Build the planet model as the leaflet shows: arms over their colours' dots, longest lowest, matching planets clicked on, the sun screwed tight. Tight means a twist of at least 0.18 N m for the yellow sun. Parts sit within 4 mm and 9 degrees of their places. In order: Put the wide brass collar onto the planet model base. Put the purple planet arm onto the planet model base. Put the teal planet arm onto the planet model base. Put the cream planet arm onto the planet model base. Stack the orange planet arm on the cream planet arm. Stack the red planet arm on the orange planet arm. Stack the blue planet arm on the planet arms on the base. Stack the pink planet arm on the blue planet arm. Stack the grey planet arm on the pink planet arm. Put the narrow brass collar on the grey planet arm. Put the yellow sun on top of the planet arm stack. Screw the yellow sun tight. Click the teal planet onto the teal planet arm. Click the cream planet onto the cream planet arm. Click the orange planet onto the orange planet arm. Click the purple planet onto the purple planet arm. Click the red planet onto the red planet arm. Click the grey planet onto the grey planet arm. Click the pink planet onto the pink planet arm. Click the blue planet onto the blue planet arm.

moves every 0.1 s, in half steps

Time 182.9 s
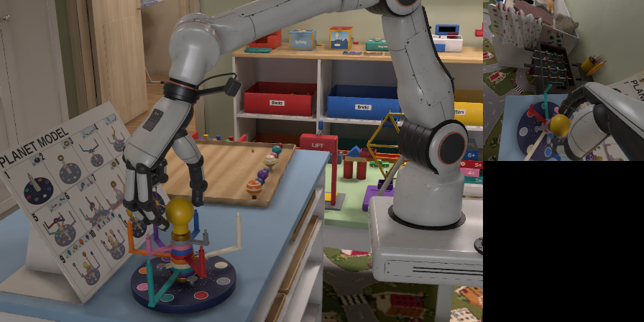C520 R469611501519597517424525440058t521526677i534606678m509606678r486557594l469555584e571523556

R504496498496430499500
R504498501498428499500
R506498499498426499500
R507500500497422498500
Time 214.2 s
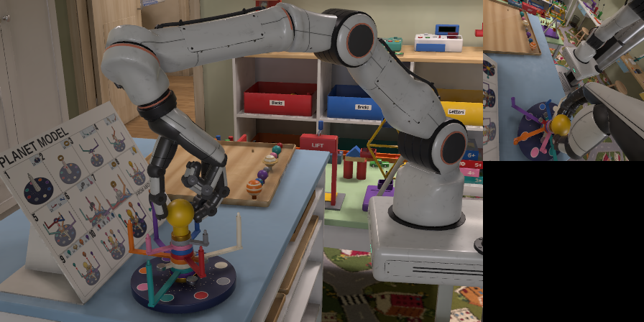C520 R470612501478597491588524541044t519534676i534599678m510600677r486561580l469560573e547543539

R503500499498518499500
Rt510521496m499488497
hold
Rt512521496
Rt511519496m499489497
Rt505509499i499496500m499495499
Rt499500500i500501500m500501500
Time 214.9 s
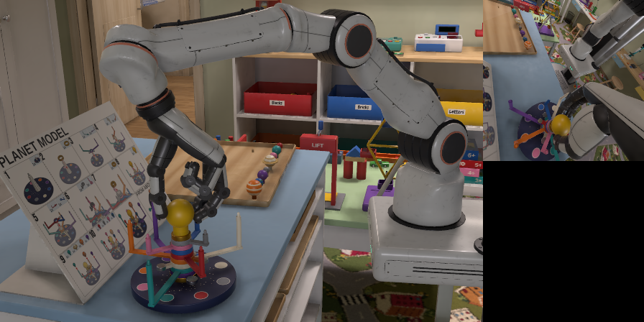C520 R470612501478597491590524537044t518534676i535599678m509600678r486561580l469560573e546544539

Rt500499500
Rt500499500i500502500m501502500
Rt501498500i500502500m500502500
Rt501496500i500504500m500504500
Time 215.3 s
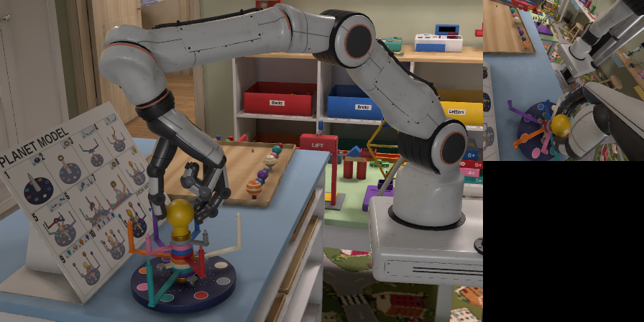C520 R470612501478597491590523536049t517532676i535601678m510602678r486561580l469560573e546544539

Rt502494500i499505500m500504500r500499502l501497504
Rt503496500r500497509l500498504
Rr500498506l500499506
Rl501499503
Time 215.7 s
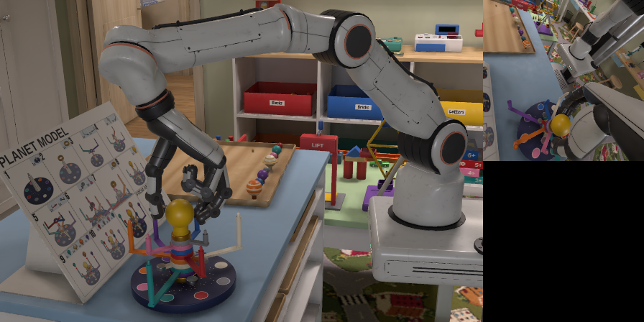C520 R470612501478597491590523536058t520527676i534606678m510606678r486558587l468558577e546544539

Rr500500503l501500502
Rm499500500l502498505
Rt501500501r500500503l501498504
Rr500500503l501499504
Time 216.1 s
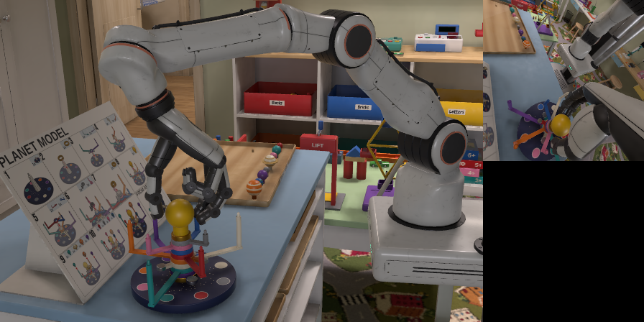C520 R470612501478597491590523536058t520526676i534606678m509606678r486558589l470556582e546544539

Rt501501500i500499500m500499500r500499504l500500502
R503488502t500506500i500493500m500493500
R503474502t500511500i500489500m500489500
R503454502t500505499i500498499m500498499
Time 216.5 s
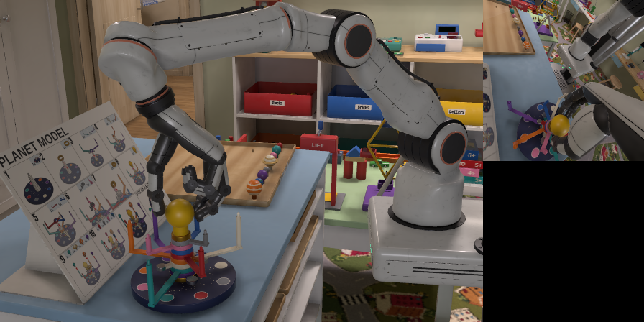C520 R470611501478597491590523536050t521530677i534602678m509602678r486557594l470556584e546543539

R502436504t501510498i499496499m500497498r500501497l501500497
R507444532t501515496i498494498m500494497r500500496l501501496
R520470570501498498500t502521495i499489498m500489497r500500496
R528490597502498497500t499493502i501503501m500502502r500500499l501500500
